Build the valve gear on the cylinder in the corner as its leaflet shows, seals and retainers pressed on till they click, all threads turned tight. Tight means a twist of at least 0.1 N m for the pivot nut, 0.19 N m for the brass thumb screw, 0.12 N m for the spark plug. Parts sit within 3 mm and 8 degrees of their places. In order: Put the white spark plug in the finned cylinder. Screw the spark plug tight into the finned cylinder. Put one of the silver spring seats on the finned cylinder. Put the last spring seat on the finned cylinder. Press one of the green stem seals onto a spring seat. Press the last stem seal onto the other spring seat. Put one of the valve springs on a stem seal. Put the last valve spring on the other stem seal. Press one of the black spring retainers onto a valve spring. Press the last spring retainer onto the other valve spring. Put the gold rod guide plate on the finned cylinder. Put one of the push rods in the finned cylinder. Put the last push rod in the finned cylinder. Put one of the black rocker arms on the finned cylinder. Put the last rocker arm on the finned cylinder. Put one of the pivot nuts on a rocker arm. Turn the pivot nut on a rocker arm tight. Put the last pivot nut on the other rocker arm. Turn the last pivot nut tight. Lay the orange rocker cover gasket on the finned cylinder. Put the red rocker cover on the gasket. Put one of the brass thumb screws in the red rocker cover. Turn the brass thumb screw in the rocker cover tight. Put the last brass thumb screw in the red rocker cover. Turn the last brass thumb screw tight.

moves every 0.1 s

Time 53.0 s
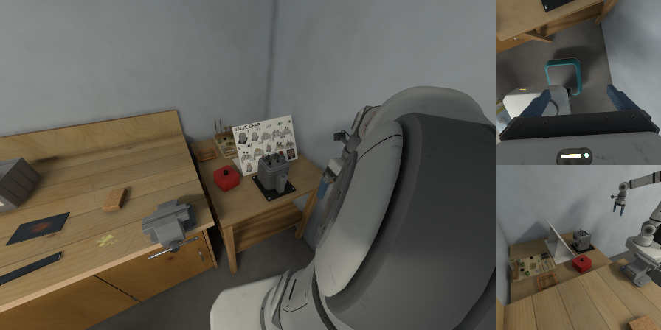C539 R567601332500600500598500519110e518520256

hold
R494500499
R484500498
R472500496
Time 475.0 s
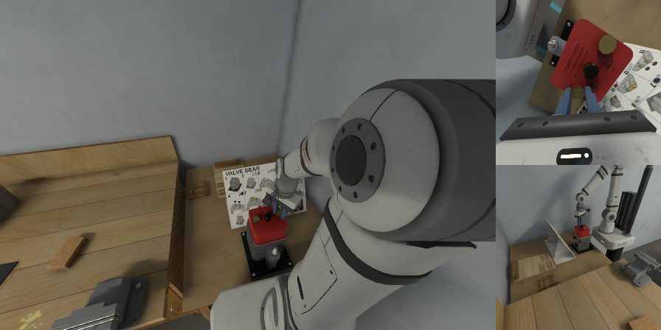C539 R527639340500600500428500569024e525519270

R501500499500523500500
R501500499500543500500
R501500499500553500500
R500500500500555500500
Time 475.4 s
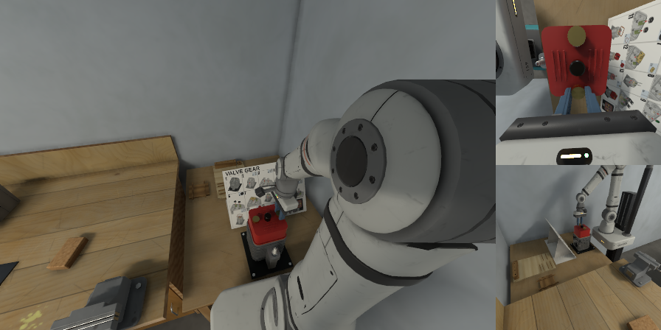C539 R527639340500600500480500598024e525519269

R500500500500556501500
R500500500500555501500
R500500501500555500500
R500500501499555500500
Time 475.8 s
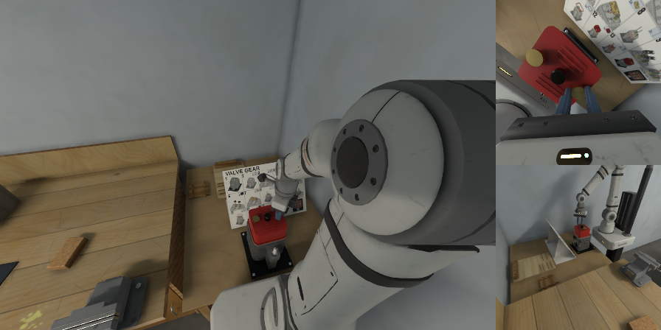C539 R527639339500600500557500582024e525519269

R500500502499555500500
R501500502500555501500
R501500502500555501500
R501500502500556500500
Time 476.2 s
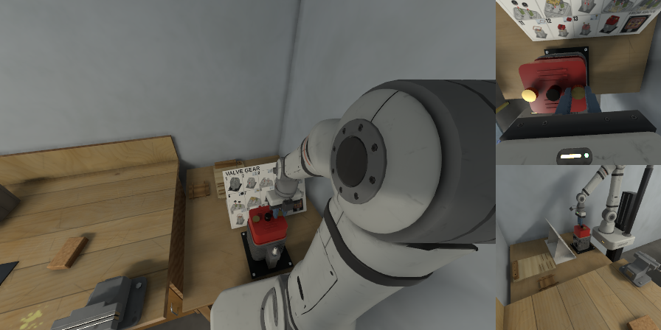C539 R527639339500600500599500516024e525519270

R502500503500556500500
R502500503500555500500
R502500503500555500500
R503500503500555500500
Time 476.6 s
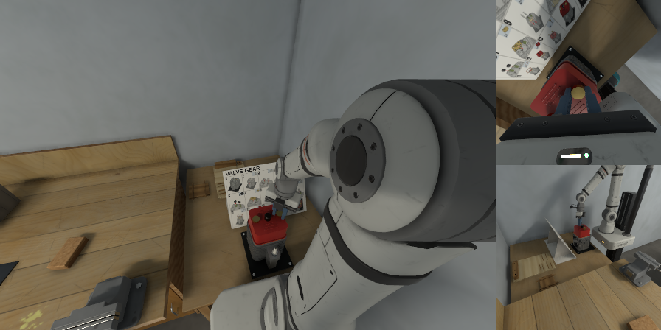C539 R526639339499600499580500440024e525519270

R503500502500555499500
R504500502500555499500
R504500502500555499500
R504500502500556499500
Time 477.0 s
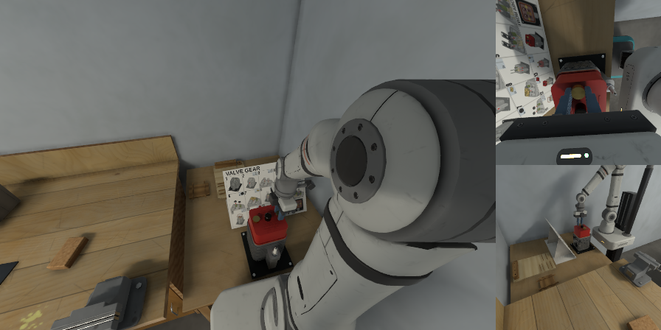C539 R526639339499600500513500401025e526519270

R504499501500556499500
R503499501500556499500
R501499501499556500500
R500500501500552500500
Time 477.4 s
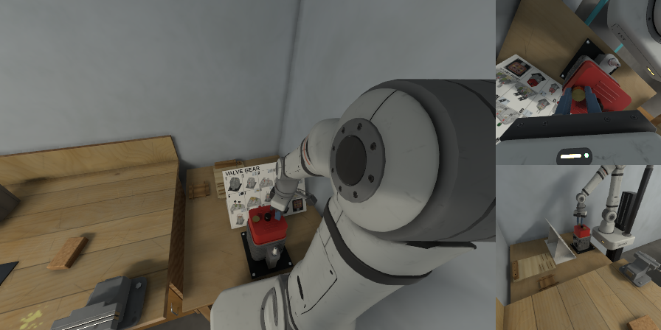C539 R527639339500600499438499422025e525519270

R500500502500534500500
hold
R500500502500504500500
hold
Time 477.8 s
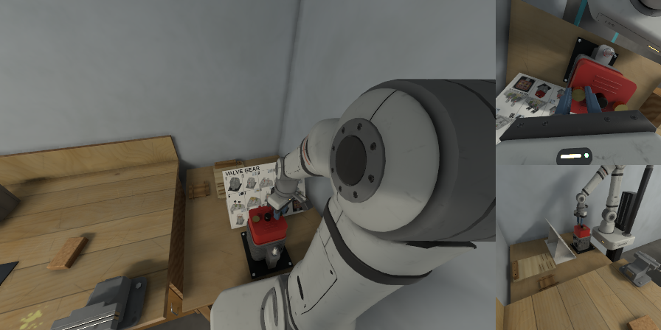C539 R527639339500600499423500436025e525519270

hold
R501500502501500500510
R501500502501500500509
hold
hold
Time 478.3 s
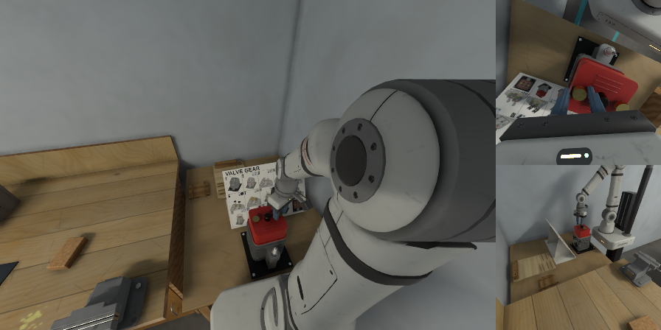C539 R527639339500600500423500436034e525519270

hold
hold
R500491500
R500481501
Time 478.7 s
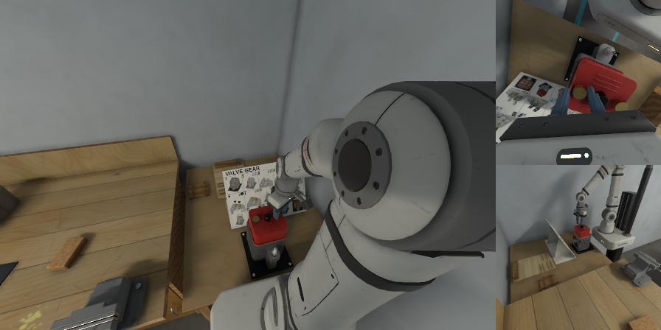C539 R527638339500600500423500436034e525519268

R500471501
R500465503
R500456505
R500452506501500500536
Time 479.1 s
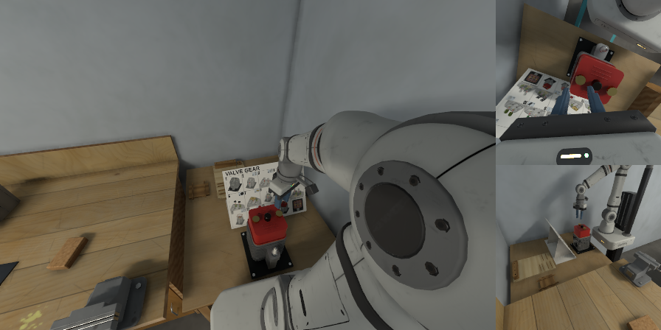C539 R527623341500600501423500436034e525519259

R500456504502500500500
R500467501502500500500
R500485497499500500500
R500500494497500500500
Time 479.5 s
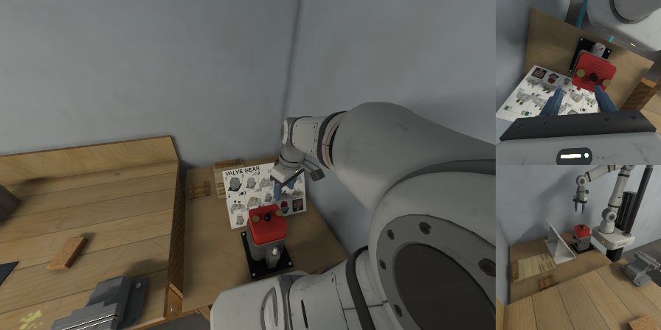C539 R527609341500600502423502436061e524520252

R500505495
hold
hold
hold
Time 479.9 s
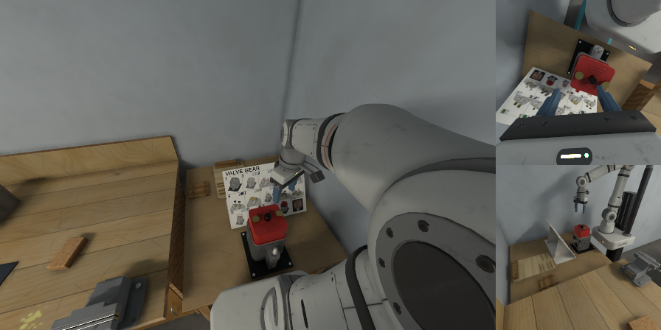C539 R527610340500600500423500436070e524520252

hold
hold
hold
hold
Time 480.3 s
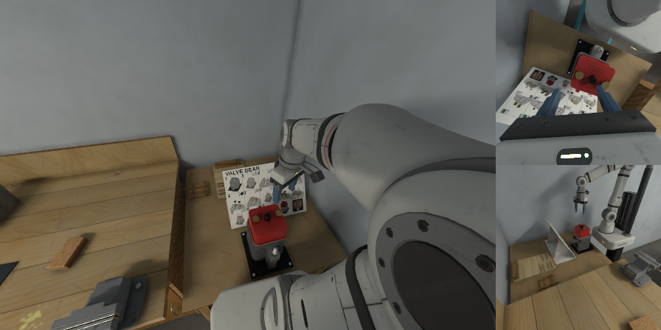C539 R527610340500600500423500436070e524520252

hold
hold
hold
hold
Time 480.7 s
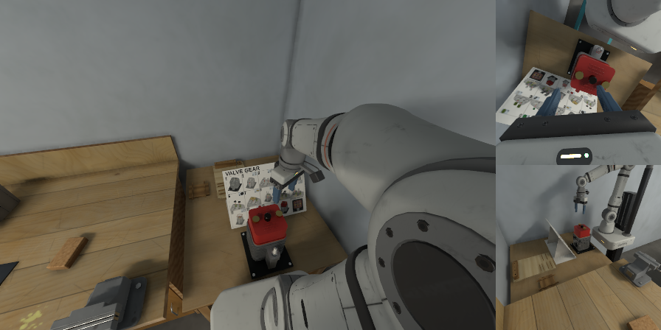C539 R527610340500600500423500436070e524520252

done
